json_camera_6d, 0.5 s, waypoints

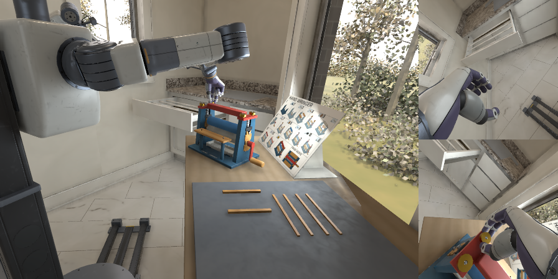R 12 -189 1087, -4 94 35, 45 -30 84, 17, tips 14 30 124, 24 62 125, 6 61 125, -10 40 63, -21 39 57. L -572 -398 1108, -5 94 35, -28 32 -90, 42, tips 15 -18 125, 21 -75 125, 4 -76 125, -12 -76 122, -27 -78 109. Base. Camera 1258, 4 -94 -35
{"right": {"position": [0.012, -0.189, 1.087], "rotation": [-0.895, -0.188, 0.405, 0.445, -0.298, 0.844], "gripper": 0.017, "thumb": [0.014, 0.030, 0.124], "index": [0.024, 0.062, 0.125], "middle": [0.006, 0.061, 0.125], "ring": [-0.010, 0.040, 0.063], "little": [-0.021, 0.039, 0.057]}, "left": {"position": [-0.572, -0.398, 1.108], "rotation": [0.958, 0.142, -0.249, -0.283, 0.322, -0.904], "gripper": 0.042, "thumb": [0.015, -0.018, 0.125], "index": [0.021, -0.075, 0.125], "middle": [0.004, -0.076, 0.125], "ring": [-0.012, -0.076, 0.122], "little": [-0.027, -0.078, 0.109]}, "base": [0.000, 0.000, 0.000]}

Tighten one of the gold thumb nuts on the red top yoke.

{"right": {"position": [0.012, -0.190, 1.089], "rotation": [-0.805, -0.235, 0.544, 0.592, -0.260, 0.763], "gripper": 0.002, "thumb": [0.020, 0.062, 0.111], "index": [0.021, 0.047, 0.120], "middle": [0.005, 0.047, 0.118], "ring": [-0.009, 0.040, 0.058], "little": [-0.020, 0.039, 0.053]}, "left": {"position": [-0.572, -0.398, 1.109], "rotation": [0.958, 0.142, -0.249, -0.283, 0.321, -0.904], "gripper": 0.042, "thumb": [0.016, -0.018, 0.124], "index": [0.021, -0.075, 0.126], "middle": [0.004, -0.076, 0.125], "ring": [-0.012, -0.076, 0.122], "little": [-0.027, -0.078, 0.109]}, "base": [0.000, 0.000, 0.000]}
